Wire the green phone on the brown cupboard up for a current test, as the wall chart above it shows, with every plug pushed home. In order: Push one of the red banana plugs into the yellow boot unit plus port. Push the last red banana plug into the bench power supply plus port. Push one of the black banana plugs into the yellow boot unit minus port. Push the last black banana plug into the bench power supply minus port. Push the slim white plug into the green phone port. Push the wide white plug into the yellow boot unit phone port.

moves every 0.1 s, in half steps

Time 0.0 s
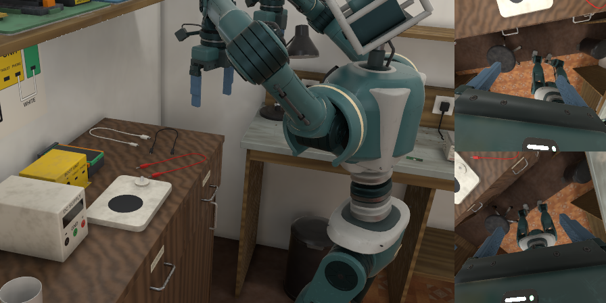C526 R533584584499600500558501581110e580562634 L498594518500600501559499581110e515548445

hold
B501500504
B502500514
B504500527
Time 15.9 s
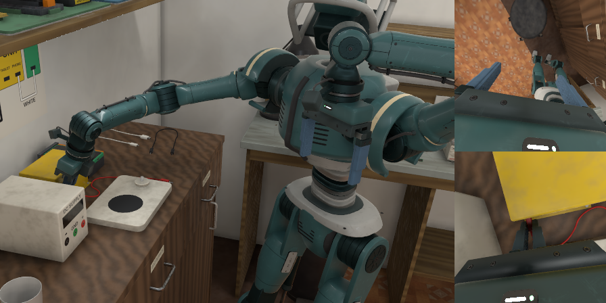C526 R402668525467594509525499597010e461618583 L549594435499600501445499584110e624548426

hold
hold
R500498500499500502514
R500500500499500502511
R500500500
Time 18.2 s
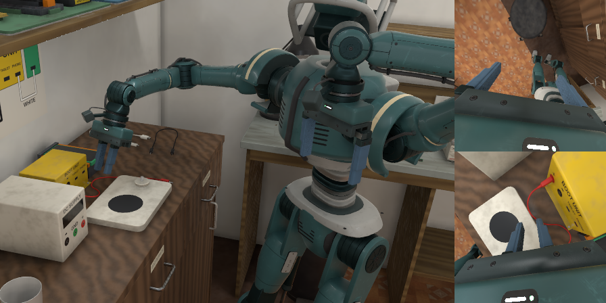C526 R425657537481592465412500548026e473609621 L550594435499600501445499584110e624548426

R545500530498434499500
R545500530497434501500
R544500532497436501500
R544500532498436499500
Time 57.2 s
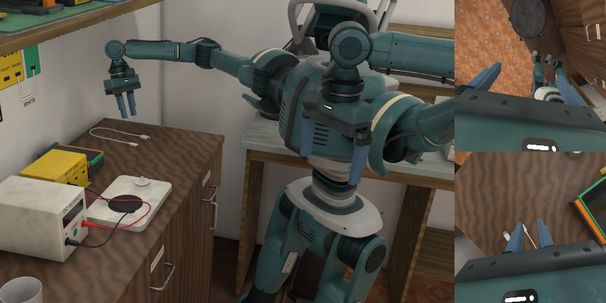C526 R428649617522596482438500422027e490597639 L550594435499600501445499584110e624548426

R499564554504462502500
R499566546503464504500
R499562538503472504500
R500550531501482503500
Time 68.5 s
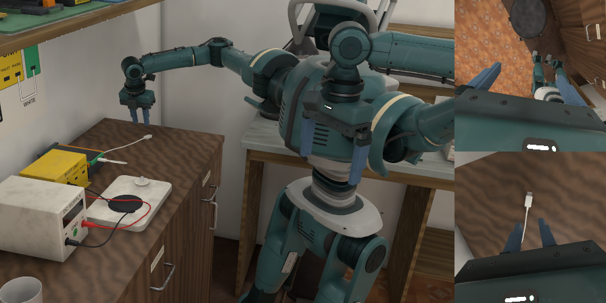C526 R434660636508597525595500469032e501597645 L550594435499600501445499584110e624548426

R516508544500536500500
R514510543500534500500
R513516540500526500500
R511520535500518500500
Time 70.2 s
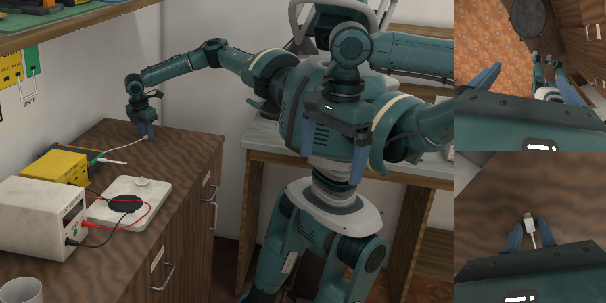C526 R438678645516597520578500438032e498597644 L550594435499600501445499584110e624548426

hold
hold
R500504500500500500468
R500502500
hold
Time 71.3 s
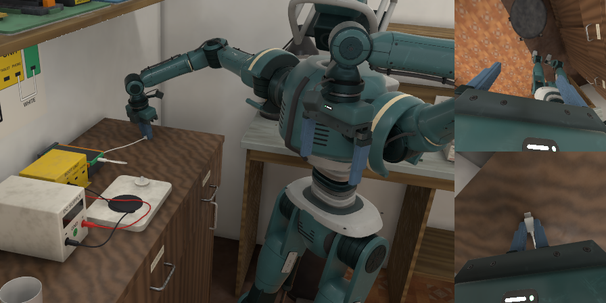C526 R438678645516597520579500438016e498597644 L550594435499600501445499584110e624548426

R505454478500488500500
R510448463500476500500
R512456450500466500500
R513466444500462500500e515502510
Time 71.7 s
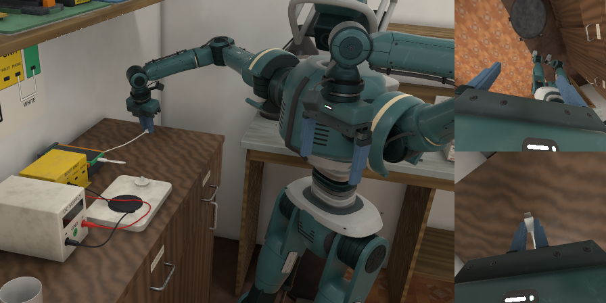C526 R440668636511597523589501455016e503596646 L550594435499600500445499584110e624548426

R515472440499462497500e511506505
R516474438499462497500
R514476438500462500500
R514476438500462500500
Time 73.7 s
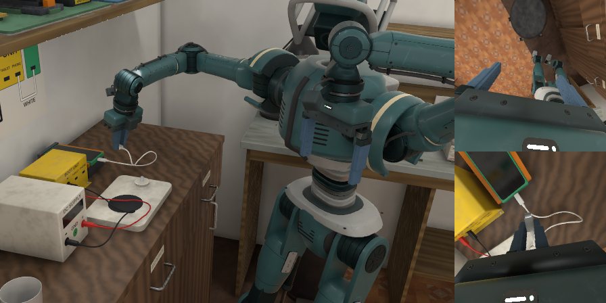C526 R426654569479597514556500583016e477599627 L550594435499600500445499584110e624548426

R457502444500462500500
R457502444500462500500
R457502444499462502500
R460504450499470502500
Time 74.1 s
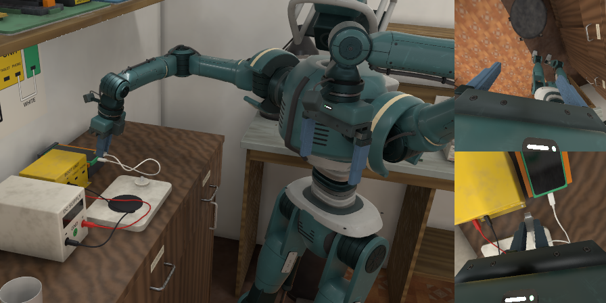C526 R417654557476597508530500595016e470599618 L550594435499600501445499584110e624548426

R466502458500482500500
R481500475500492500500
hold
R500500500
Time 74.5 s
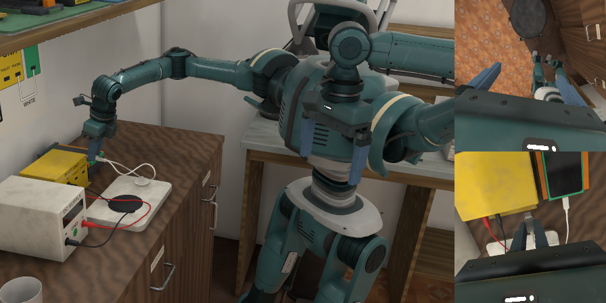C526 R413655553475597507525500597016e467600613 L550594435499600501445499584110e624548426

hold
R500504500
R497518501
R497534501499498502500
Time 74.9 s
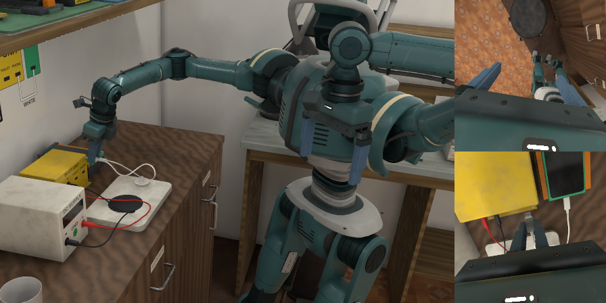C526 R413657553475597506525500597016e467600613 L550594435499600501445499584110e624548426

R496548503
R495554502499498502500
R493544501e499506497
R493530501499500502500
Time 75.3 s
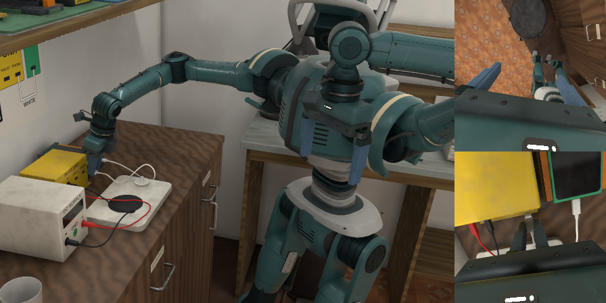C526 R412667553474596506523501597016e467603612 L550594435499600501445499584110e624548426

hold
R499504502
hold
hold
R498500499
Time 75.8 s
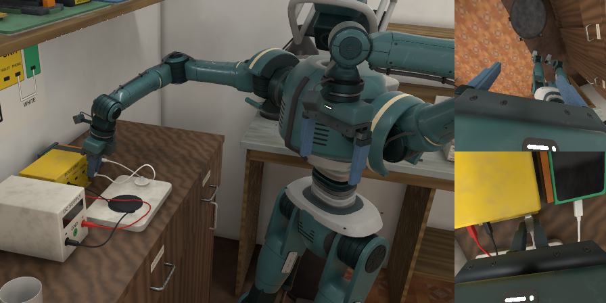C526 R411668553474596505524501597016e467603612 L550594435499600501445499584110e624548426

R496500500
R493500501
R490500502
R487500503
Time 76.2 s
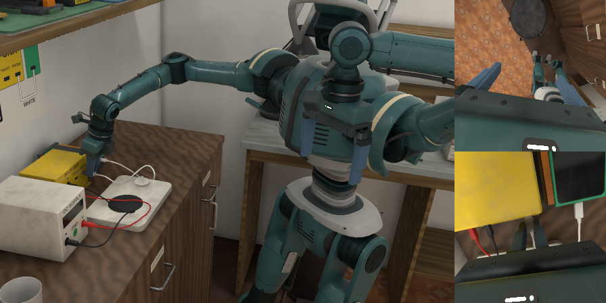C526 R410668553474596505524501597016e467603612 L550594435499600501445499584110e624548426

R482500504
R482504504
R479504505
hold
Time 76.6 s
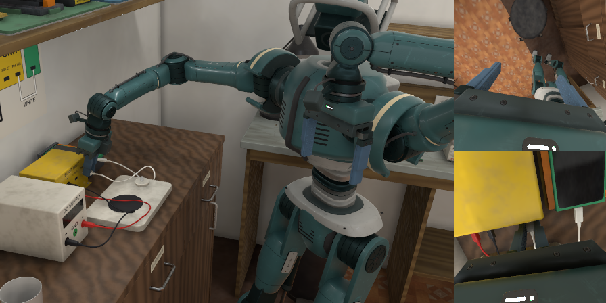C526 R408668554475597505524501597016e466603611 L550594435499600501445499584110e624548426

hold
hold
R495502502
R503500499
hold
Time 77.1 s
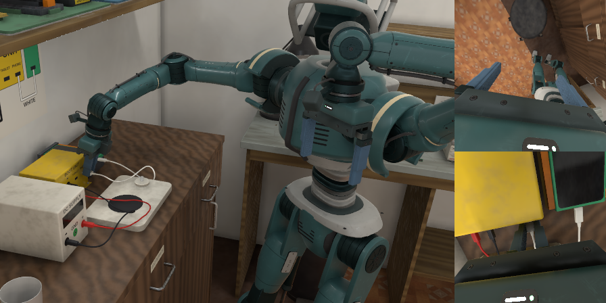C526 R408668554474596506524501597016e467603611 L550594435499600501445499584110e624548426

R503500499
hold
hold
R503500499500500500515
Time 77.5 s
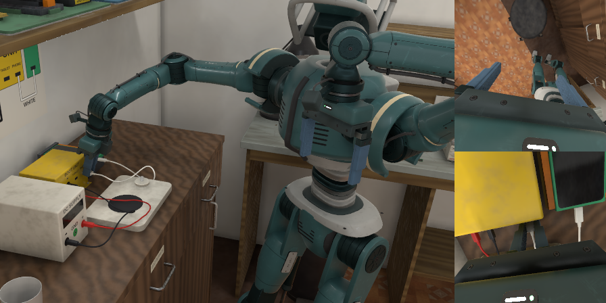C526 R408668554473596505524501597016e467603611 L550594435499600501445499584110e624548426

R500500500500500500511
hold
hold
hold
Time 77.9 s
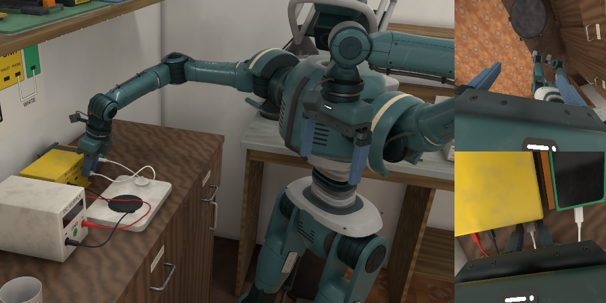C526 R408668554473596505524501597027e467603611 L550594435499600501445499584110e624548426

hold
hold
R505478498
R511454497
R513432497
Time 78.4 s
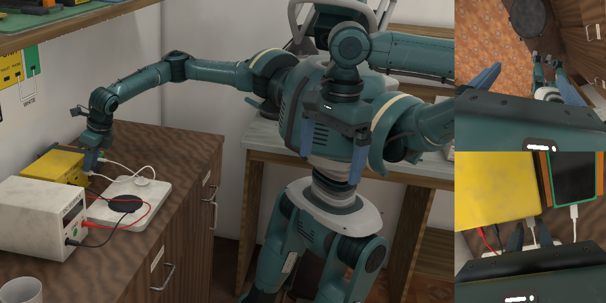C526 R410661553473596505524501597027e467602612 L550594435499600501445499584110e624548426

R513420497
R513416497
R513418497e501472503 Le502500501
R508432497
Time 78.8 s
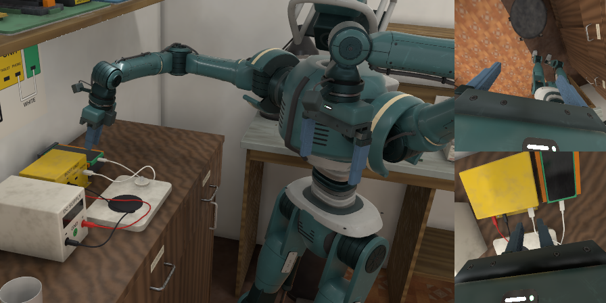C526 R412643553473596505524501597027e468597613 L550594435499600501445499584110e624548426

R505450498
R503474499
hold
R500500500
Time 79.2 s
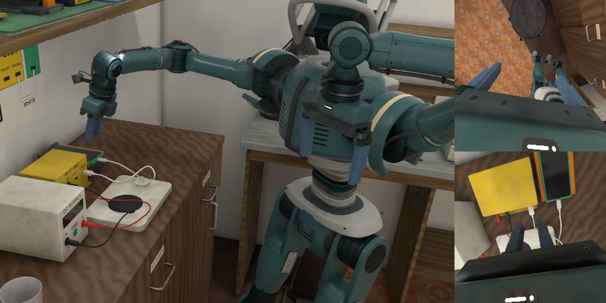C526 R413639553473596505524501597027e467595613 L550594435499600501445499584110e624548426

hold
hold
hold
hold
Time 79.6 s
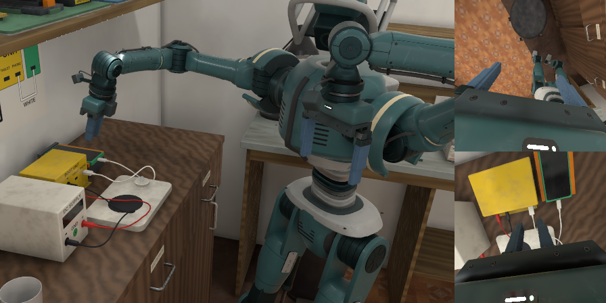C526 R413639553473596506524501597027e467595613 L550594435499600501445499584110e624548426

hold
hold
hold
hold
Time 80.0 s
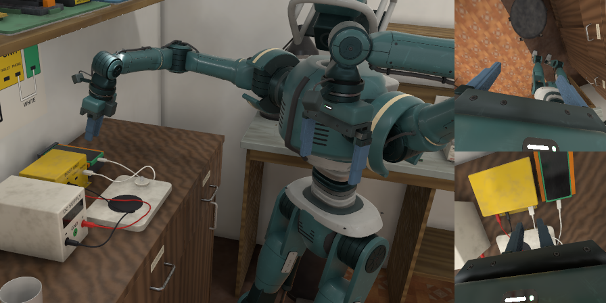C526 R413639553473596506524501597027e467595613 L550594435499600501445499584110e624548426

done
